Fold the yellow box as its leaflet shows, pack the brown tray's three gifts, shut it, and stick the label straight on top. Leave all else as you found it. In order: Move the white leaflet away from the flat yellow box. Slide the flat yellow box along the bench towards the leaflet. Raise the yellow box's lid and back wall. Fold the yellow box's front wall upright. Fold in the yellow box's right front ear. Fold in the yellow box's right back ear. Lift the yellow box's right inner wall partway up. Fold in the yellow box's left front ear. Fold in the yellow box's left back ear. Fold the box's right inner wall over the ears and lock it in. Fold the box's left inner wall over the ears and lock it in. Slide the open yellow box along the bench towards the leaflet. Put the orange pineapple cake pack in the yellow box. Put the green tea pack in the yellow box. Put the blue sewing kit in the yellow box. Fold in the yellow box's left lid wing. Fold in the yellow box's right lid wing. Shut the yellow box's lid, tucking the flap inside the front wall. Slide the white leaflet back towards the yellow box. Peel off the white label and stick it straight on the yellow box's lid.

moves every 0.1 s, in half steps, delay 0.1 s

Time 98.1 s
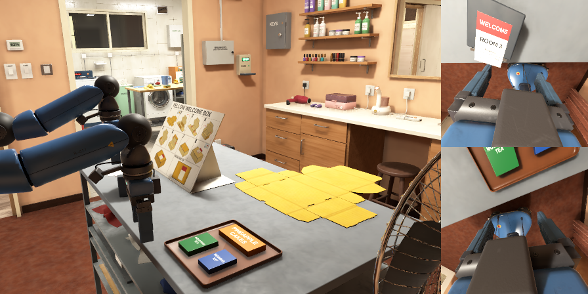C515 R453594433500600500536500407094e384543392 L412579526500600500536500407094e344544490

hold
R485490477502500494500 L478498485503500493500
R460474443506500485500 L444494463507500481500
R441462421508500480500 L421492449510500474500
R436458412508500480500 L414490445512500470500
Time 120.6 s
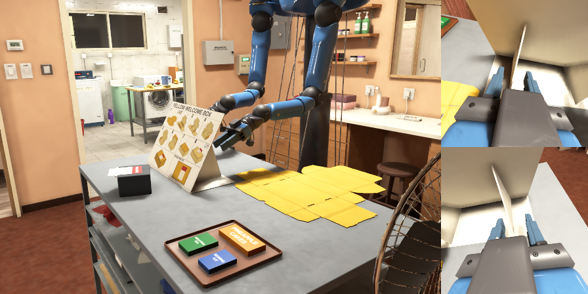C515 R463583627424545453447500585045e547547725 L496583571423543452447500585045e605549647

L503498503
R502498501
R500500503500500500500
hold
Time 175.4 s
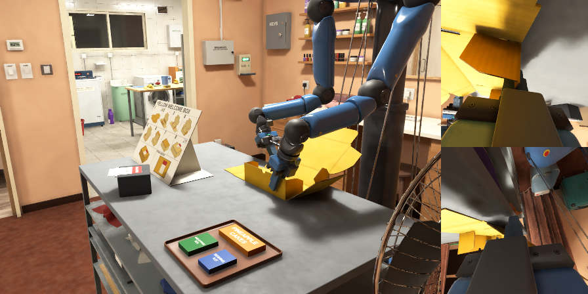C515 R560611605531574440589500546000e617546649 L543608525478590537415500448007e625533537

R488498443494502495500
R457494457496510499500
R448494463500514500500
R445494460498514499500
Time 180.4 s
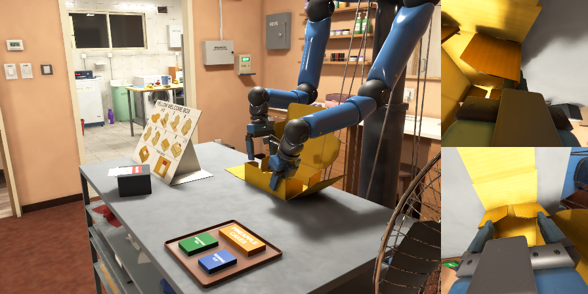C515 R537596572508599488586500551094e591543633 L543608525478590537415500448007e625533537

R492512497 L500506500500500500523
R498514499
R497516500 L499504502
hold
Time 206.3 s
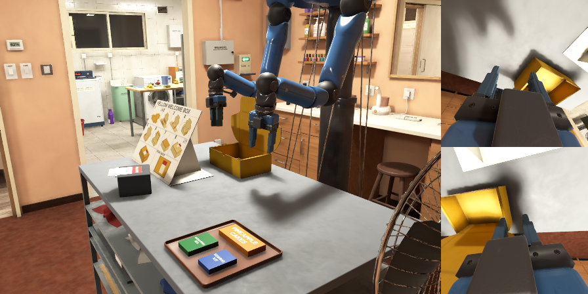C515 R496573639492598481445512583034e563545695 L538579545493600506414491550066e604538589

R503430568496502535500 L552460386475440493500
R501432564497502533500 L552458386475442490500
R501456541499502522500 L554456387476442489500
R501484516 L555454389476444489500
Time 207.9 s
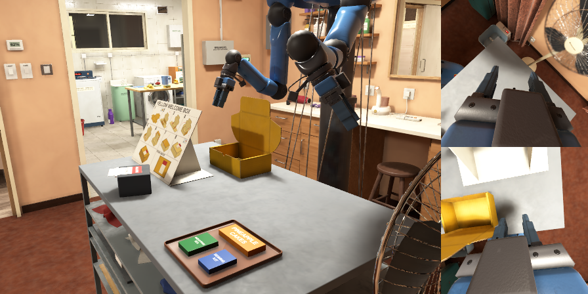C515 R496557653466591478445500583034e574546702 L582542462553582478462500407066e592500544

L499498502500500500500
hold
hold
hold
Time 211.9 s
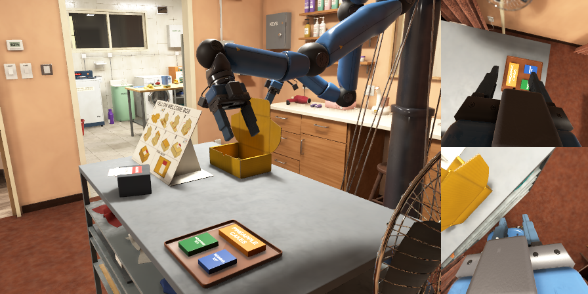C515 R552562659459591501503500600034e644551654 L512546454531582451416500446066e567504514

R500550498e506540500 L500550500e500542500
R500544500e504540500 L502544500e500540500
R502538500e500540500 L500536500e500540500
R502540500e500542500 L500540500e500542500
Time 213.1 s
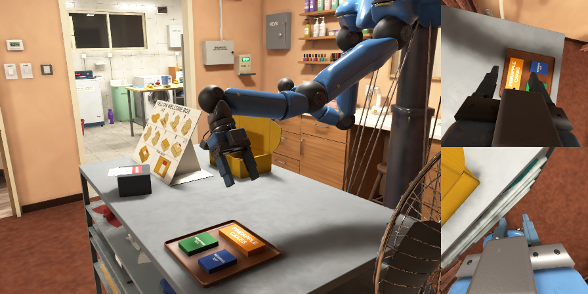C515 R552591659459591501503500600034e645578654 L512576453531582451416500446066e567532514

R502538500e500540500 L500538500e500540500
R500540500e500540500 L500538500e500540500
R500540500e500540500 L500538500e500540500
R500538500e500540500 L500540500e500540500
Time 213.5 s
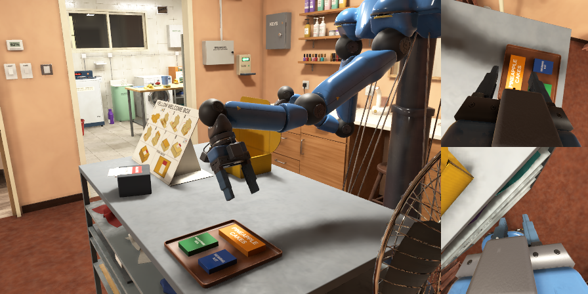C515 R552602659459591501503500600034e645589654 L512586453531582451416500446066e567543514

R500538500e500540500 L500538500e500540500
R500538500e498540500 L500536500e500542500
R500532502e494542500 L500530500e500542500
R500520502e492534500 L502522500e500534500
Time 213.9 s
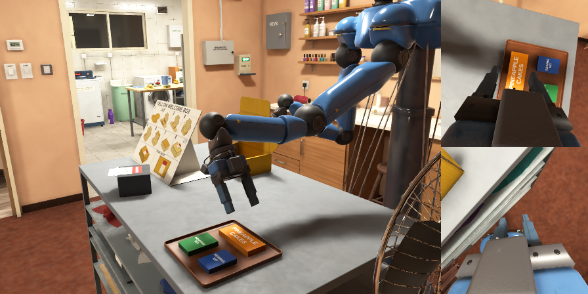C515 R552609659459591501503500600034e645596654 L512593453531582451416500446066e567550514

R502510500e496516500 L502512500e500516500
hold
L500500500
hold
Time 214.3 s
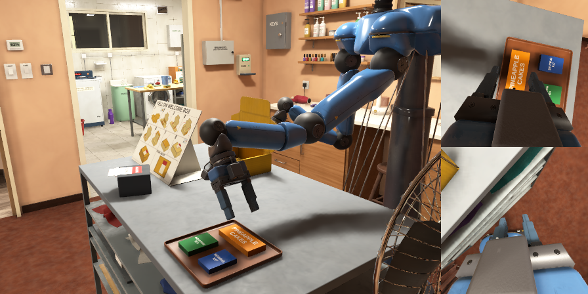C515 R552612659459591501503500600034e644601654 L512596453531582451416500446066e567554514

hold
hold
L502500502
R500500500 L504500506 B501503499
L506500508 B502505499
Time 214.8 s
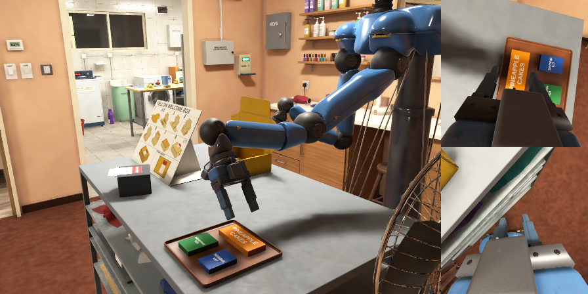C515 R552612659459591501503500600034e644601653 L512596454531582451416500446066e567555514

L504502504
hold
hold
hold
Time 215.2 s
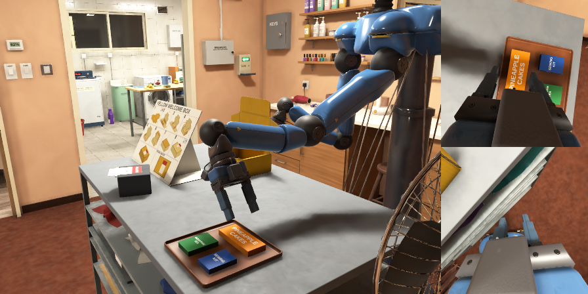C515 R551612657459591502503500600034e643601653 L512597453531582452416500446066e567556514

hold
hold
hold
L498500498511528482500
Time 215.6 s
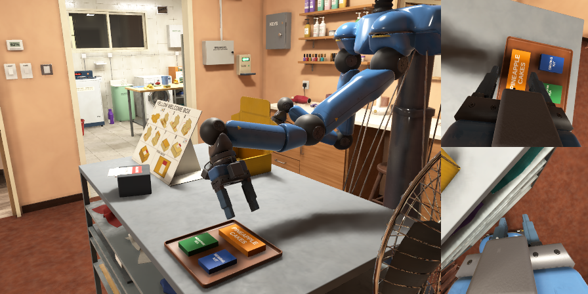C515 R552612658459591501503500600034e643601653 L512596454531582451416500446066e567556514

L498500498521558467500
L498500498526566461500
L500500498526566461500
L498500498526566461500
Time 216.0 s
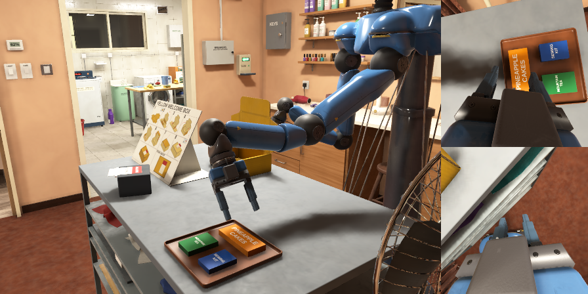C515 R552612658459591501503500600034e643601653 L512597453531582451405524479066e566555513

L498502498524566461500
L498500498524566461500
L498500498526566461500
L498500498526566461500
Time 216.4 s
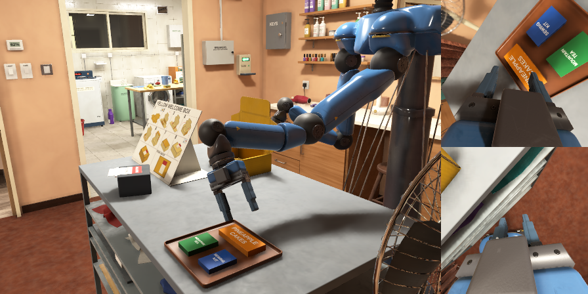C515 R552612658459591502503500600034e643601653 L511597453531582451424552539066e566554513

L498500498524566461500
L498500498524568461500
L498500498526568461500
L498500496526566459500
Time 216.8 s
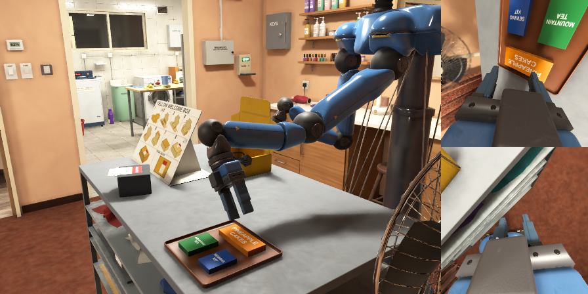C515 R552612658459591501503500600034e643601653 L511597452530582451466557574066e566554513

L498500496524566461500
L498500498524566461500
L498500498524566461500
L496500498526566461500
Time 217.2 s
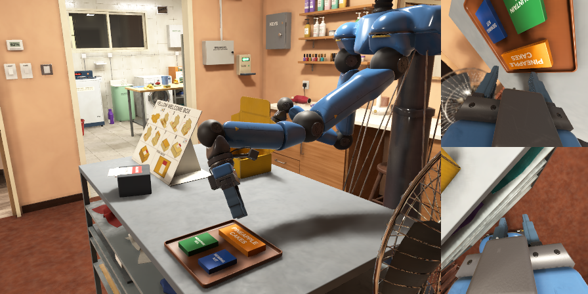C515 R552612658459591501503500600034e643601653 L510597452531582451525543587066e565553512

L498502498526566459500
L498500498524566461500
L498500498523562465500
L500500498515538479500
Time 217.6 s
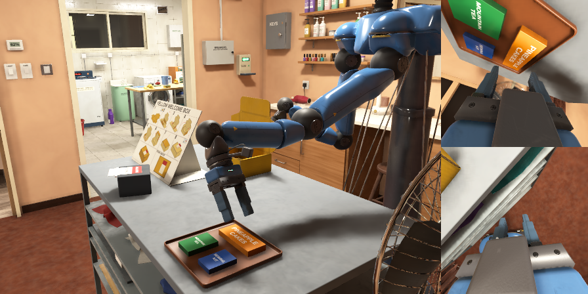C515 R552612658459591501503500600034e643601653 L509597451531582451574512566066e565551512

L500498498504512492500
hold
hold
hold
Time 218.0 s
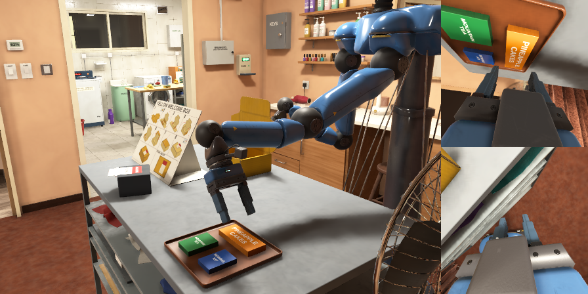C515 R552612658459591501503500600034e643601653 L509597451531582452585500553066e564550512

hold
L502500502
hold
hold
L500498500
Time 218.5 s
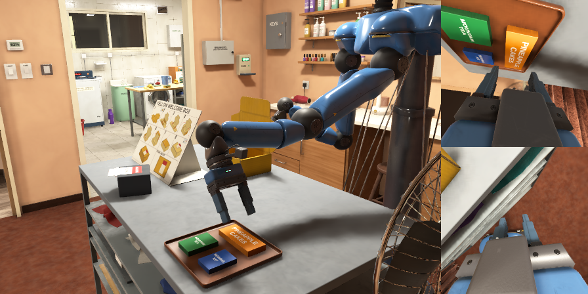C515 R552612658459591501503500600034e643601653 L509597451531582452585500553066e564551512

hold
hold
L504522494
L506546490
L508550490
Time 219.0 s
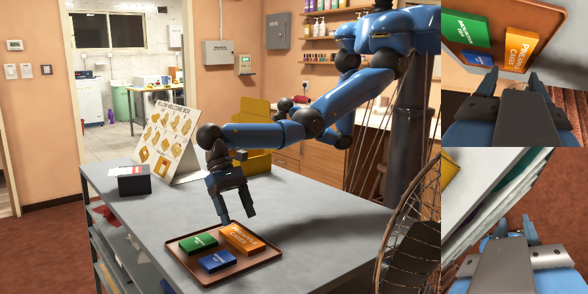C515 R552612658459591501503500600034e643601653 L510602450531582452585500553066e565551511

L506542490
L504536492
L502528496
L502516498
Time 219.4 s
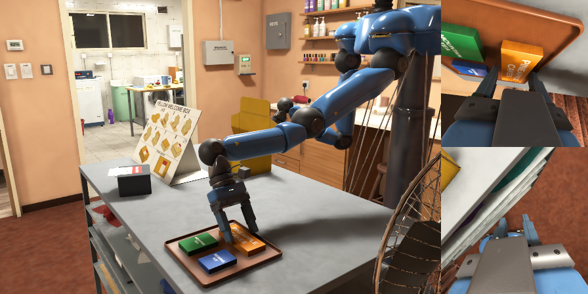C515 R552612658459591502503500600034e643601653 L511610448531582452585500553066e565550510

hold
hold
L500498500500500500483
hold
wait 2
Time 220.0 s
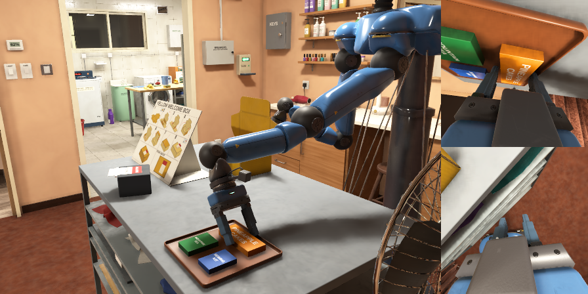C515 R552612658459591501503500600034e643601653 L511611448531582452585500553066e564549510

hold
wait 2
L500500500500500500493
L500500500500500500504
hold
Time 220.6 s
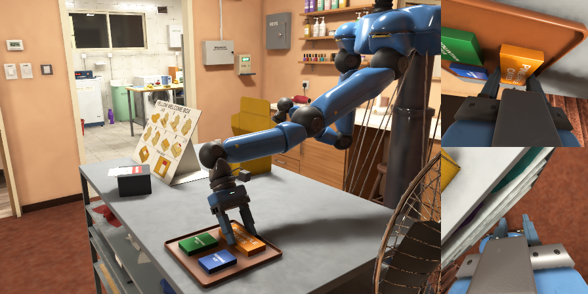C515 R552612658459591501503500600034e643601653 L511611448531582452585500553054e564549510

hold
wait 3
L500478500
L500456500
L502448500
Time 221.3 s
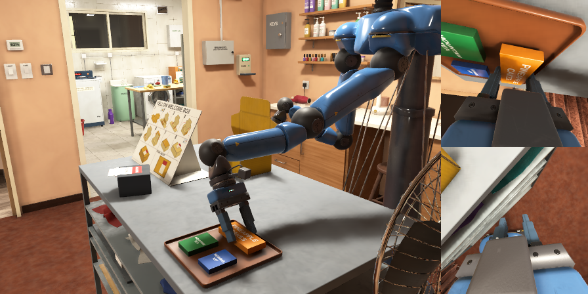C515 R552612658459591502503500600034e643601653 L511608448531582452585500553054e565550510

L500450508504496502500
L476460549521480515500
L450470592541462528500
L441474612551452532500
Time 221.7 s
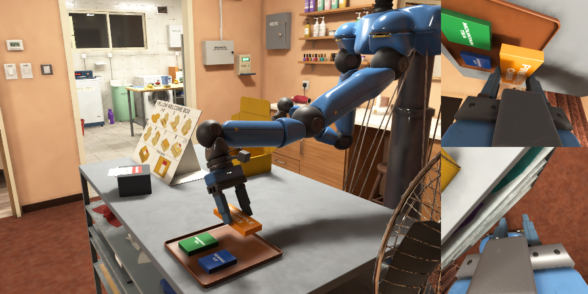C515 R552612658459591502503500600034e643601653 L507599455528589464579500562054e564549510

L437474614555450534500
L437472614555450534500
L439468612555450534500
L441468610555450534500
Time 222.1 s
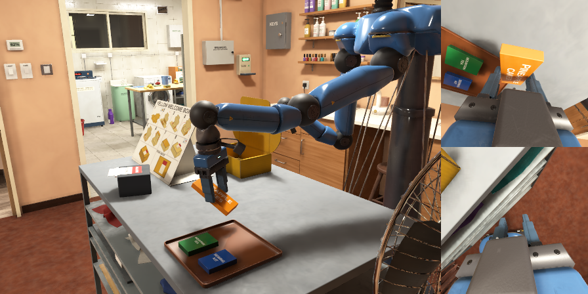C515 R552612658459591502503500600034e643601653 L492592483504599515548485586054e561541508

L448468606555452534500
L454466604553450530500
L462464603551450520500
L474462607548450494500
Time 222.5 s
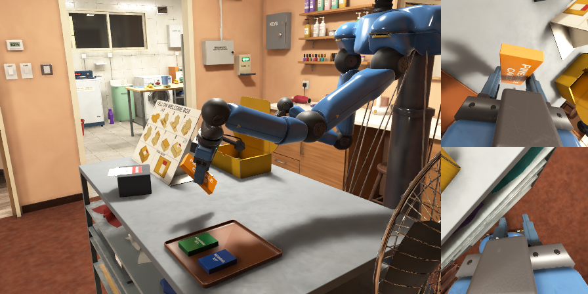C515 R552612658459591502503500600034e643601653 L482585503475587544524462589054e566552510

L485462611547450468500
L497462610546450458500
L508464606544450456500
L518470605544452456500
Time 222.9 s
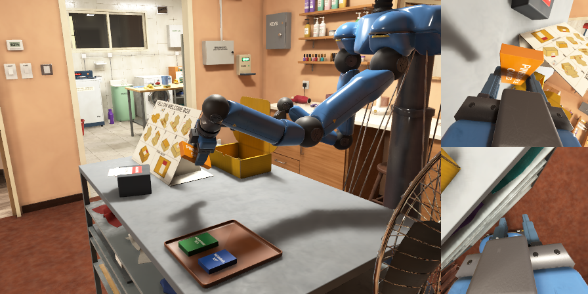C515 R551612658459591501503500600034e643601653 L480577527473575561478434572054e567558517

L524476605544452456500
L532488603540450456500
L540498604534448455500
L546512602522444453500
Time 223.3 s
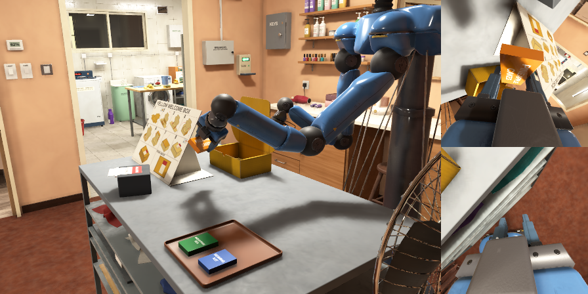C515 R552612658459591502503500600034e643601653 L487573554469563571430435527054e574572529

L552522598510444450500
L558530594506444452500
L562538591504446454500
L564542589504448454500
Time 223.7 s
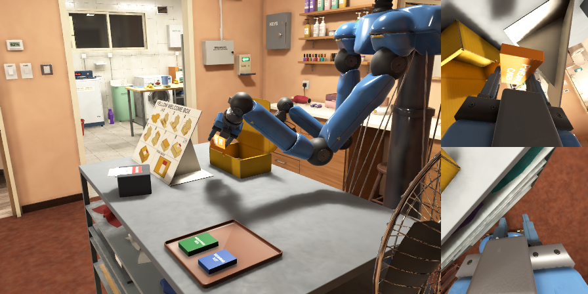C515 R552612658459591502503500600034e643601653 L500580575465571561407465488054e586584542

L564544587504448454500
L564542587504450456500
L561538583504454458500
L538524550503470474500
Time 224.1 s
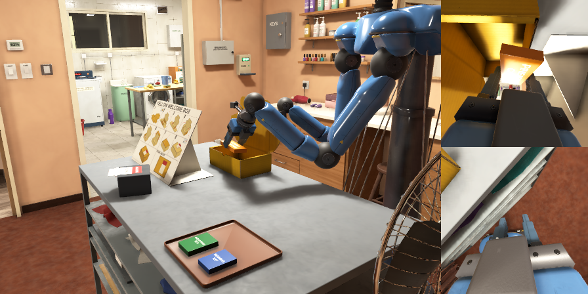C515 R552612658459591502503500600034e643601653 L512588592469580551411493456054e593588551

L513508515
hold
hold
hold
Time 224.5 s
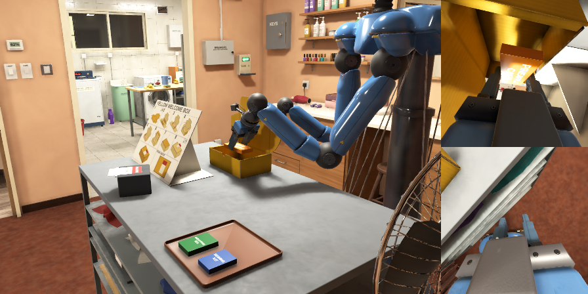C515 R552612658459591502503500600034e643601653 L515591596470582549415500448054e596589554

L498538502
L496576502
L496580502
L496566500
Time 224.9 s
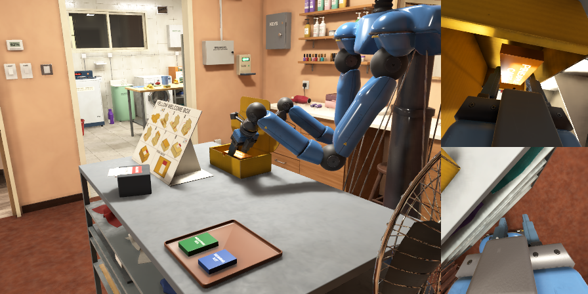C515 R552612658459591501503500600034e643601653 L515601596471582549414500448054e600591553

L500550498
L502534498500498500513
L500516500
L500504502
